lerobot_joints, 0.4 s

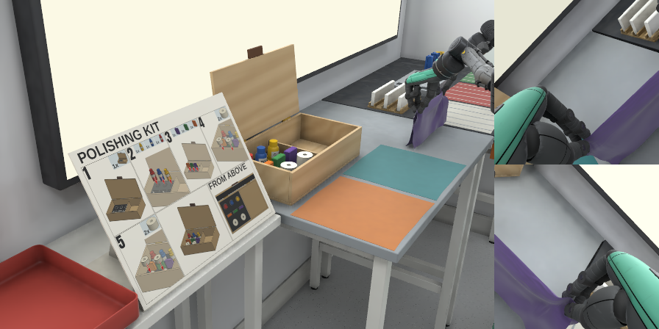R joints 58 41 -52 113 36 -78 45, 546 -99 923, 9 2 -100, 97 21 9, 0, tips 14 38 125, 25 51 126, 7 50 125, -10 43 56, -22 42 51. L joints 84 49 -82 113 47 -65 57, 548 103 923, 9 -2 -100, -97 23 -9, 0, tips 15 -36 125, 23 -48 125, 7 -48 126, -10 -43 56, -22 -42 51. Torso joints 235. Base. Camera 86 1621 1439, 52 -75 -42, -82 -57 0
{"right_j1.pos": 58.2, "right_j2.pos": 40.8, "right_j3.pos": -52.5, "right_j4.pos": 113.2, "right_j5.pos": 35.8, "right_j6.pos": -78.3, "right_j7.pos": 44.7, "right_grip.pos": 0, "right_thumb_x.pos": 14.4, "right_thumb_y.pos": 37.9, "right_thumb_z.pos": 125.3, "right_index_x.pos": 25.5, "right_index_y.pos": 50.8, "right_index_z.pos": 125.8, "right_middle_x.pos": 6.6, "right_middle_y.pos": 50.4, "right_middle_z.pos": 125.5, "right_ring_x.pos": -9.9, "right_ring_y.pos": 43.2, "right_ring_z.pos": 55.7, "right_little_x.pos": -22.2, "right_little_y.pos": 42.1, "right_little_z.pos": 50.9, "left_j1.pos": 84.1, "left_j2.pos": 49.4, "left_j3.pos": -82.0, "left_j4.pos": 112.7, "left_j5.pos": 46.9, "left_j6.pos": -65.1, "left_j7.pos": 56.7, "left_grip.pos": 0, "left_thumb_x.pos": 14.9, "left_thumb_y.pos": -35.7, "left_thumb_z.pos": 125.0, "left_index_x.pos": 23.3, "left_index_y.pos": -48.2, "left_index_z.pos": 125.0, "left_middle_x.pos": 6.8, "left_middle_y.pos": -48.3, "left_middle_z.pos": 126.1, "left_ring_x.pos": -10.1, "left_ring_y.pos": -43.4, "left_ring_z.pos": 55.8, "left_little_x.pos": -21.8, "left_little_y.pos": -41.8, "left_little_z.pos": 50.9, "t1.pos": 234.6, "forward.pos": 0.0, "left.pos": 0.0, "turn_left.pos": 0.0}

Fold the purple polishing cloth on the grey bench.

{"right_j1.pos": 55.5, "right_j2.pos": 43.1, "right_j3.pos": -52.6, "right_j4.pos": 117.8, "right_j5.pos": 32.2, "right_j6.pos": -76.9, "right_j7.pos": 47.2, "right_grip.pos": 0, "right_thumb_x.pos": 17.2, "right_thumb_y.pos": 59.6, "right_thumb_z.pos": 117.3, "right_index_x.pos": 21.2, "right_index_y.pos": 41.2, "right_index_z.pos": 122.0, "right_middle_x.pos": 5.5, "right_middle_y.pos": 42.1, "right_middle_z.pos": 120.9, "right_ring_x.pos": -10.0, "right_ring_y.pos": 42.7, "right_ring_z.pos": 55.9, "right_little_x.pos": -21.8, "right_little_y.pos": 41.9, "right_little_z.pos": 51.1, "left_j1.pos": 82.4, "left_j2.pos": 51.8, "left_j3.pos": -82.3, "left_j4.pos": 117.4, "left_j5.pos": 41.3, "left_j6.pos": -64.3, "left_j7.pos": 60.5, "left_grip.pos": 0, "left_thumb_x.pos": 16.9, "left_thumb_y.pos": -56.7, "left_thumb_z.pos": 117.2, "left_index_x.pos": 20.6, "left_index_y.pos": -39.2, "left_index_z.pos": 121.3, "left_middle_x.pos": 5.1, "left_middle_y.pos": -38.6, "left_middle_z.pos": 121.0, "left_ring_x.pos": -10.2, "left_ring_y.pos": -43.1, "left_ring_z.pos": 55.7, "left_little_x.pos": -21.1, "left_little_y.pos": -41.0, "left_little_z.pos": 51.5, "t1.pos": 234.6, "forward.pos": 0.2, "left.pos": 0.2, "turn_left.pos": 0.0}
